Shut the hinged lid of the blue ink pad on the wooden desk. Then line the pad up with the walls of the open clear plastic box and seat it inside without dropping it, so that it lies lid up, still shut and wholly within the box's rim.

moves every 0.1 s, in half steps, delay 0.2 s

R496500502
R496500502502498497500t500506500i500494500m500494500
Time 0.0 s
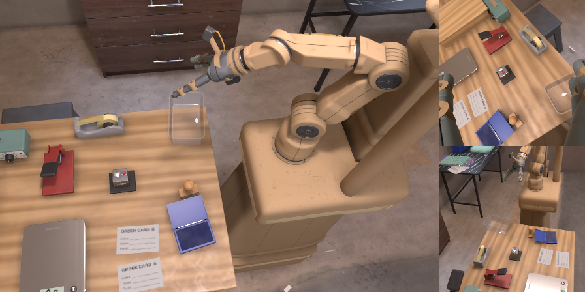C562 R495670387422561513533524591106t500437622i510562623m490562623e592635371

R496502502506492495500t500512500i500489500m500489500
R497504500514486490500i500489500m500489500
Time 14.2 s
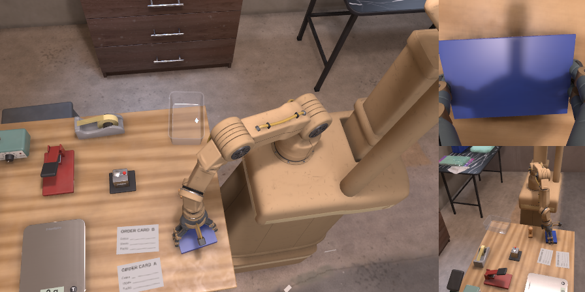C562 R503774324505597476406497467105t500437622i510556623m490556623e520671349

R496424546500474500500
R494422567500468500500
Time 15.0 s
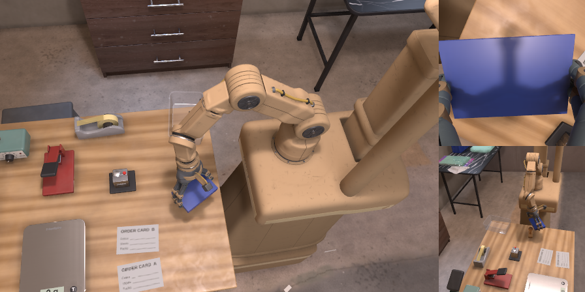C562 R501748352514597479427496432105t500436621i510555623m490555623e525651367

R489484612503466500500
R489492612503466500500
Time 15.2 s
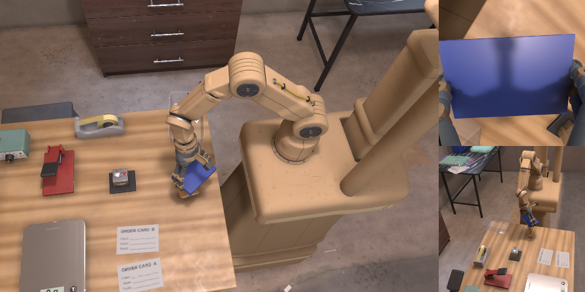C562 R500745364516597481436495423105t500436621i510555623m490555623e526649374

R490498613503466500500
R490504613503466500500
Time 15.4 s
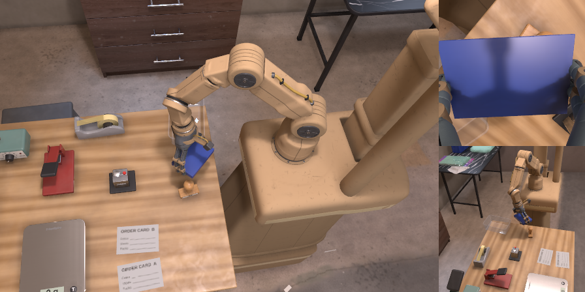C562 R499743376518597483446495416105t500436621i510555623m490555623e525650380

R489512615503466500500
R489520612503464500500
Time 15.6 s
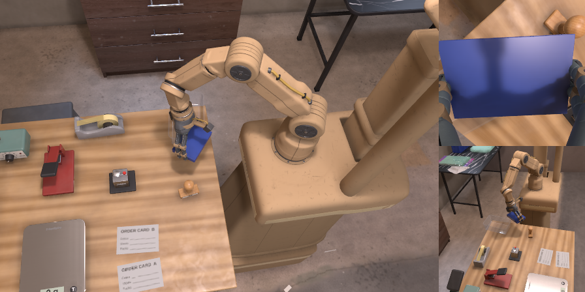C562 R499743386520597485455495411105t500436621i510555623m490555623e525651386

R489526608503460500500
R491534595503460500500
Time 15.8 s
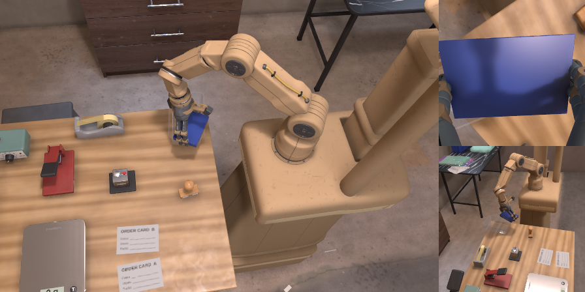C562 R497745401522597488469495405105t500436621i510555623m490555623e524655391

R493536576502464501500
R495528548502472501500
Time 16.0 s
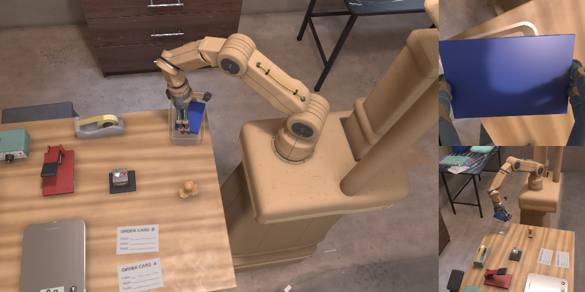C562 R496748412524597492484495401105t500436621i510555623m490555623e522661397

R498518523503480500500
hold
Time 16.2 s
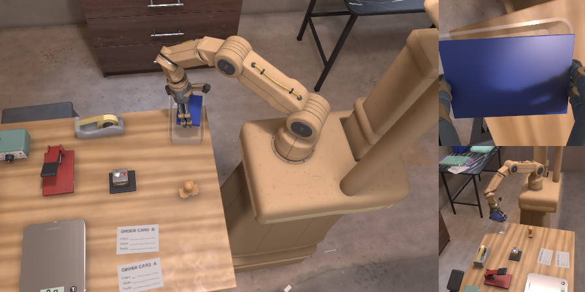C562 R496752420524597494496495400105t500436621i510555623m490555623e521667401

R499504502502496501500
hold
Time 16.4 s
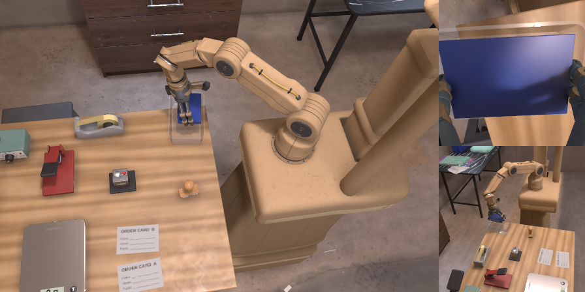C562 R496753421525597496502496400105t500436621i510555623m490555623e521669402

hold
R490508500
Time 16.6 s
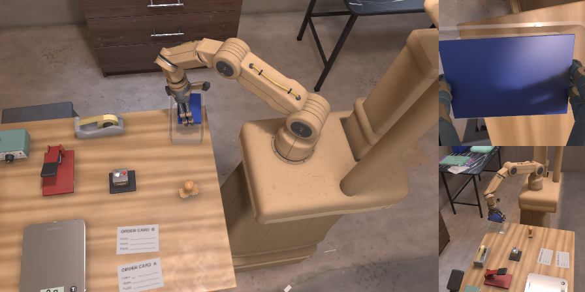C562 R496754421525597497503496400105t500436621i510555623m490555623e521669402

R486522500
R488538499
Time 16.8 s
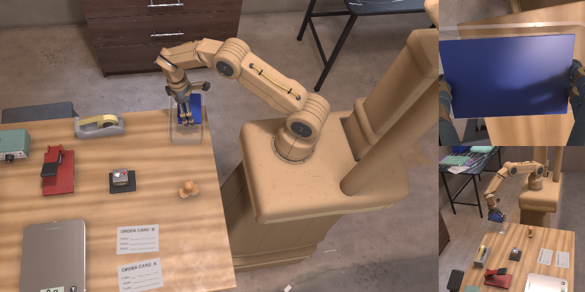C562 R496754421525597497503496400105t500436621i510555623m490555623e521669402

R494552501
R499556502
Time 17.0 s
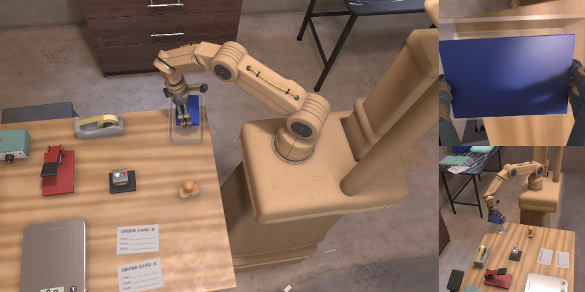C562 R494757421525597497503496400105t500436621i510555623m490555623e520672402

R500552500
R500540500
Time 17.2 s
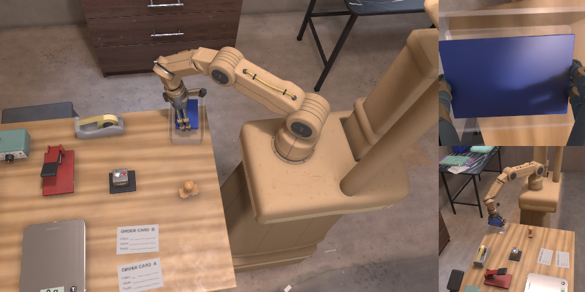C562 R494763421525597497503496400105t500436621i510555623m490555623e519677402

R499528502
R499520502
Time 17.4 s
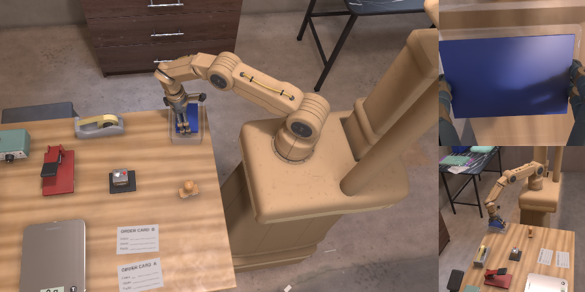C562 R494769421525597497503496400105t500436621i510555623m490555623e518682402

R500516500
R498514499
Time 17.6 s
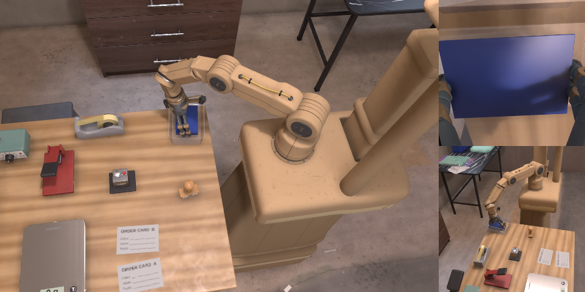C562 R494772421525597497503496400105t500436621i510555623m490555623e518685402

R498512499
R499506502
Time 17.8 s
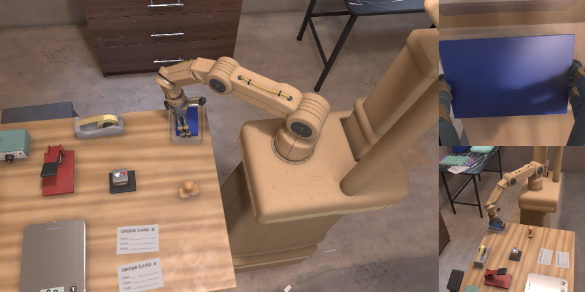C562 R494773421525597497503496400105t500436621i510555623m490555623e518687402

hold
hold
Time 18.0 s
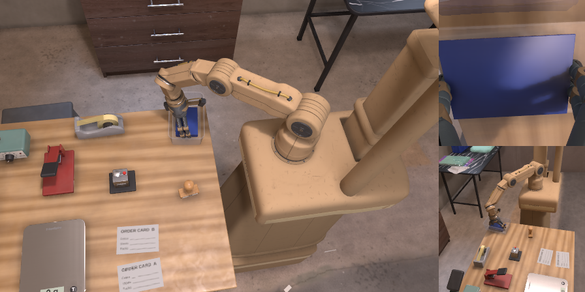C562 R494774421524597498503497400105t500436621i510555623m490555623e518688402

Rt500528506i500476502m500476502
R500502500t500509504i500492502m500492502
Rt500499500i500501500m500501500
Rt500499500i500501500m500501500
Rt500499500i500502500m500502500
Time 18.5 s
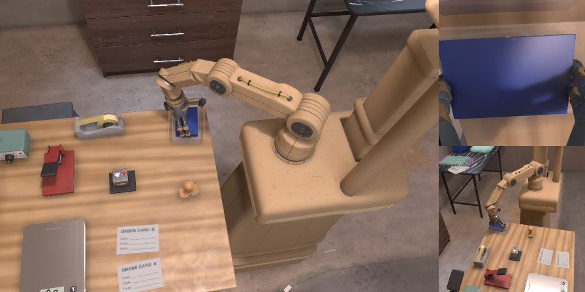C562 R494774421524597498503497400106t500435621i510556623m490556623e518688402

Rt500499500i500502501m500502501
Rt500496498i500507499m500507499
Rt500496497i500508498m500508498
hold
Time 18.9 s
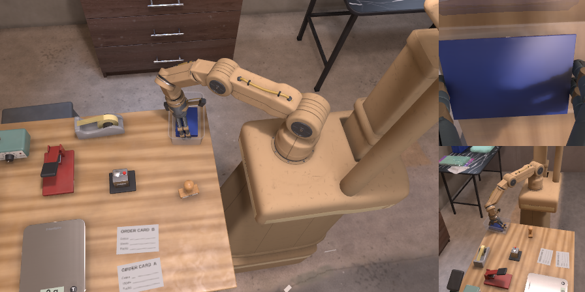C562 R494774421524597497503497400106t500432620i510560623m490560623e518688402

Rt500500499
Rt500503501
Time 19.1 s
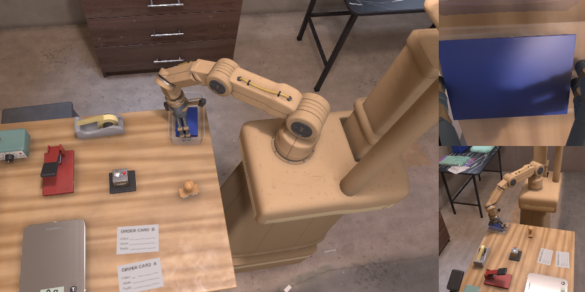C562 R494774421524597497503496400106t500429618i510565622m490565622e518688402

Rt500503502
hold
R499496502t500501501
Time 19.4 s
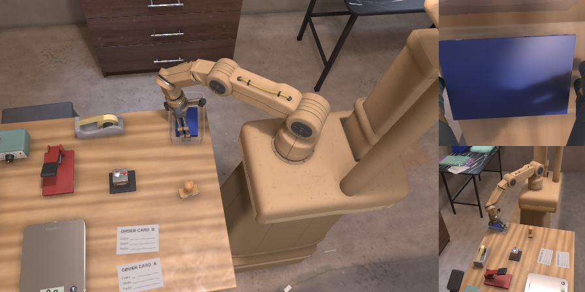C562 R494774421524597497503496400106t500430618i510567621m490567621e518688402

R499486502
R500474500
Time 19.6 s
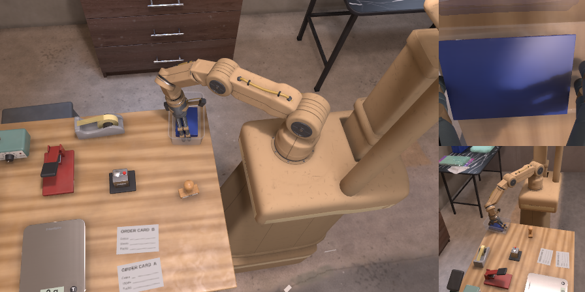C562 R494774421524597497503496400106t500431619i510567621m490567621e518688402

R500456500
R500440500
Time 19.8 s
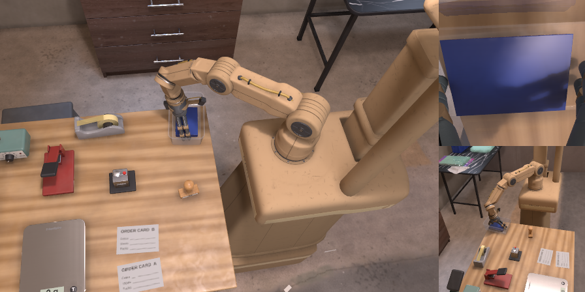C562 R494772421524597497503496400106t500432619i510567621m490567621e518687402

R504422498
R507408497
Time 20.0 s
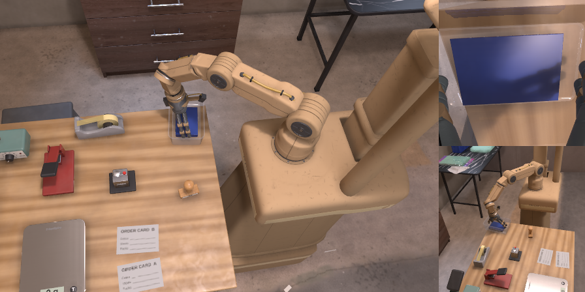C562 R494766421524597497503496400106t500432620i510567621m490567621e518682402

R516408492
R527418487
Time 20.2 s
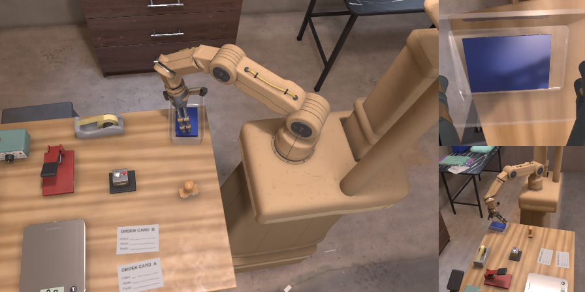C562 R494757421524597497503497400106t500432620i510567621m490567621e519675402

R529442487
R524468490
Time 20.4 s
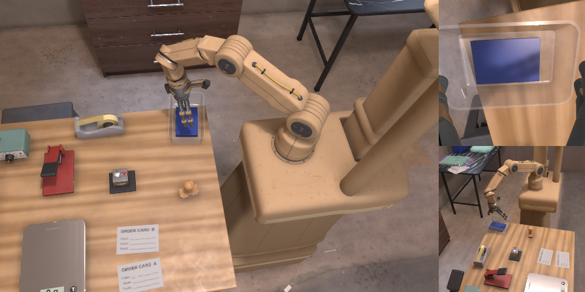C562 R496747420524597498503497400106t500432620i510567621m490567621e522666400

R513486495
hold
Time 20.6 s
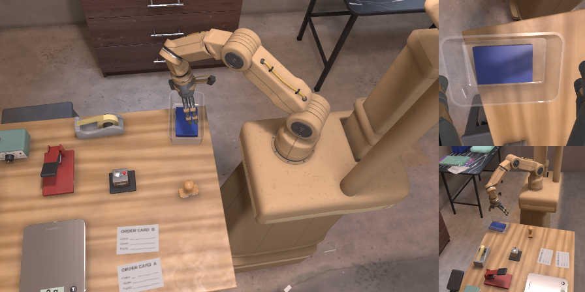C562 R499742419523597498504497400106t500432620i510567621m490567621e525659399

hold
hold
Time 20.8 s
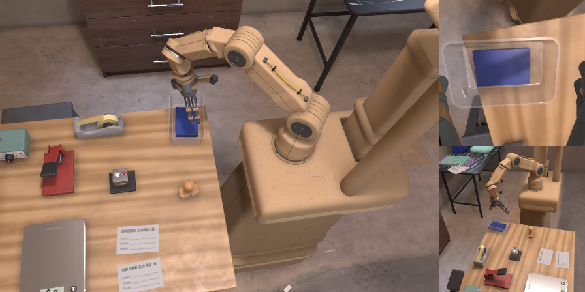C562 R500741418524597497503496400106t500432620i510567621m490567621e526656398

hold
hold
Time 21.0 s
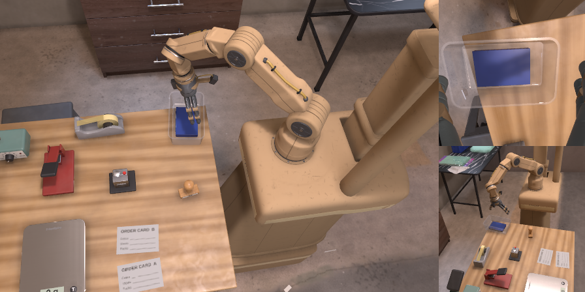C562 R500741418524597497503496400106t500432620i510567621m490567621e526657398

hold
hold
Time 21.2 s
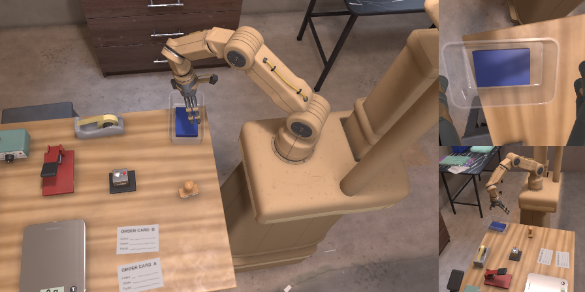C562 R500741418524597497503496400106t500432620i510567621m490567621e526657398

hold
hold
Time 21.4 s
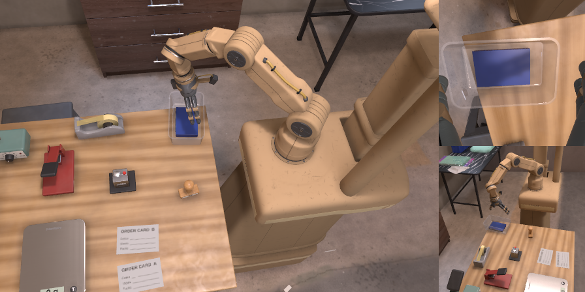C562 R500741418524597497503496400106t500432620i510567621m490567621e526657398

hold
hold
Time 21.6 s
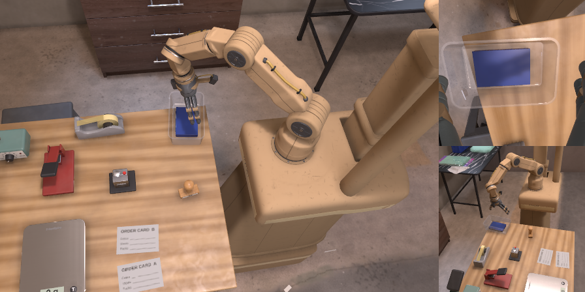C562 R500741418524597497503496400106t500432620i510567621m490567621e526657398

done
